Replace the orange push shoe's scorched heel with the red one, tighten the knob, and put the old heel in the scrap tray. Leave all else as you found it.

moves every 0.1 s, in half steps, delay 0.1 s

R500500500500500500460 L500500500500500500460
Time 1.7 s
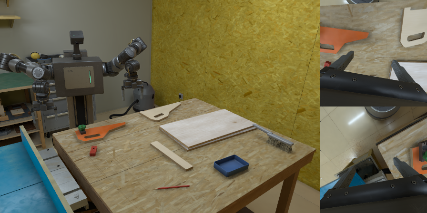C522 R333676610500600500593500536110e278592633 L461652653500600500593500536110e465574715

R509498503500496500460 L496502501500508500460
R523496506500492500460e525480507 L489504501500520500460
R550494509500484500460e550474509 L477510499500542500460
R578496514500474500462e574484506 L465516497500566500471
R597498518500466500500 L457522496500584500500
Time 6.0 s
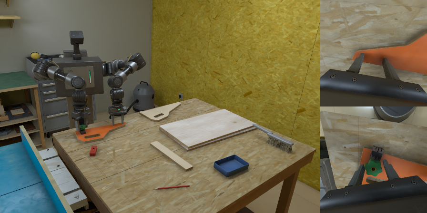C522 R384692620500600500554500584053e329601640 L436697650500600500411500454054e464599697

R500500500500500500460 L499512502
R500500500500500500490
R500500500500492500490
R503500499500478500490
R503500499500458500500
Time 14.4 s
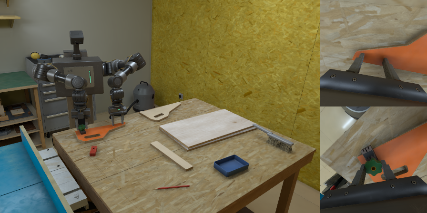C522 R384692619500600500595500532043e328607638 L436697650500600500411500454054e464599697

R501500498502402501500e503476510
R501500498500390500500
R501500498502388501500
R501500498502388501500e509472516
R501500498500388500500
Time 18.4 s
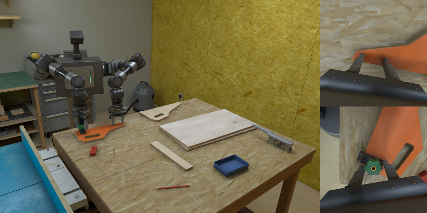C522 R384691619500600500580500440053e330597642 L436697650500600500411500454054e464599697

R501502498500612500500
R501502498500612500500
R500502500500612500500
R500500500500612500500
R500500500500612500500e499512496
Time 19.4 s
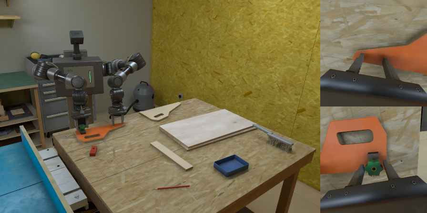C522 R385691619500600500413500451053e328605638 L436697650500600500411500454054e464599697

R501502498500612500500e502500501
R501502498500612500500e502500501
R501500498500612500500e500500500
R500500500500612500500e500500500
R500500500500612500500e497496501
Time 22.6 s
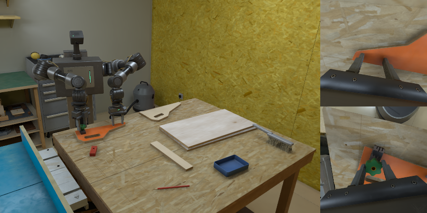C522 R384691619500600500539500592044e329602640 L436697650500600500411500454054e464599697

R501500498499388502500
R501500498499388502500
R501500498499388502500e506488508
R501500498499388502500e505496504
R501500498499388502500e503498503
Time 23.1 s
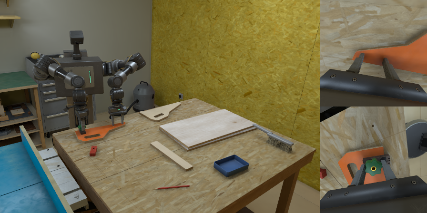C522 R384691619501600500440500580044e330597642 L436697650500600499411500454054e464599697

R501500498499388502500e503500503
R501500498499390502500e503500503
R501500498499388502500e502500501
R501500496499388502500e502500501
R501500496497388501500e502500501
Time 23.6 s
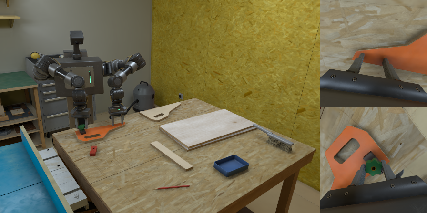C522 R384691619500600501402500478044e330597642 L436697650500600500411500454054e464599697

R501500498498388499500e500500500
R501500498498388499500e501496503
R501500498498388499500e503496503
R503500499498386499500e502500501
R503500499498388499500e499502497
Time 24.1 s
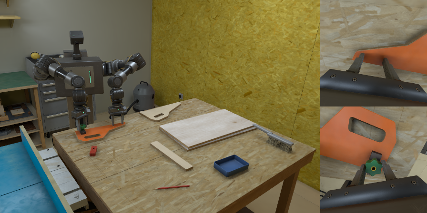C522 R384691619500600501460500409044e330596643 L436697650500600500411500454054e464599697

R503500499498388499500e498498499
R503500499500388500500e499496502
R503500499500386500500e499498502
R503500499500388500500e496500499
R502500501500390500500
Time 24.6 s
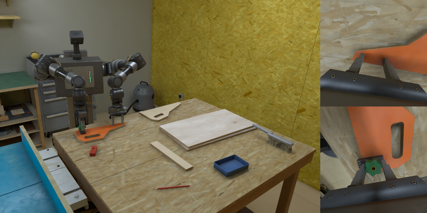C522 R384691619499600500559500420044e331596643 L436697650500600500411500454054e464599697

R502500501500388500500
R502500501500386500500
R502500501500412500500
R502500501500458500500
hold
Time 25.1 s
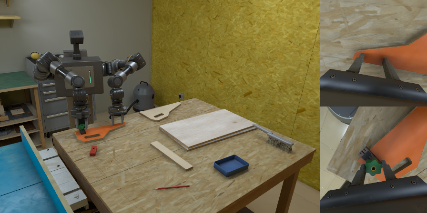C522 R384691619500600500600500504044e332592646 L436697650500600500411500454054e464599697

hold
R502500501500510500510
R502500501500520500509
R503500499501536498500
R501500498500556500500
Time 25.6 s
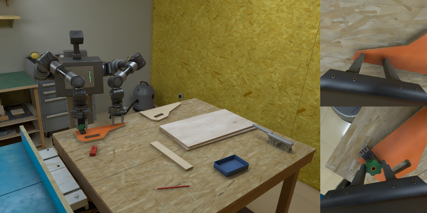C522 R385691619500600500600500500053e332593645 L436697650500600500411500454054e464599697

R499502497500580500500
R501502498500602500500
R501502498500610500500
R500502500500612500500
R500500500500612500500
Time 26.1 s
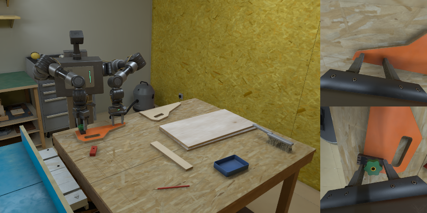C522 R385691619500600500566500425053e330599641 L436697650500600500411500454054e464599697

R501500498500612500500
R501502498500610500500
R501502498500612500500
R500502500500612500500e498514495
R502500501500610500500e499496502
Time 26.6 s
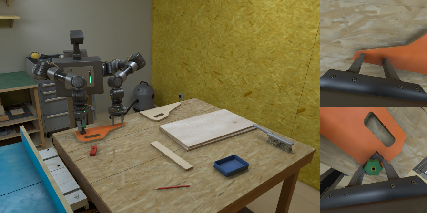C522 R384691619500600500467500405053e328605638 L436697650500600500411500454054e464599697

R500500500500612500500
R501500498500612500500e501504498
R501502498500612500500e501496503
R503500499500612500500e503494503
R500502500500612500500e500500500
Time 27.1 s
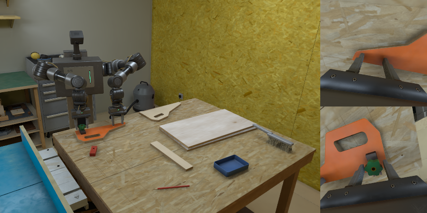C522 R384691619500600500404500471053e328604638 L436697650500600500411500454054e464599697

R501502498500612500500e500500500
R501502498500612500500e502500501
R501500498500612500500e500500500
R500500500500610500500e500500500
R500500500500612500500e502498501
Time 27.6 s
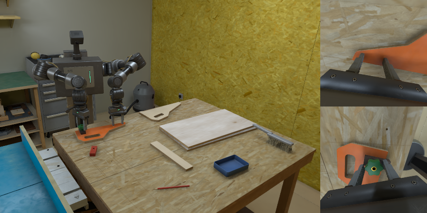C522 R384691619500600500426500567053e328604639 L436697650500600500411500454054e464599697

R501502498500614500500e500502500
R501502498500614500500e500500500
R500502500500612500500e502500501
R502500501500612500500e500500500
R502502501501610498500e500500500
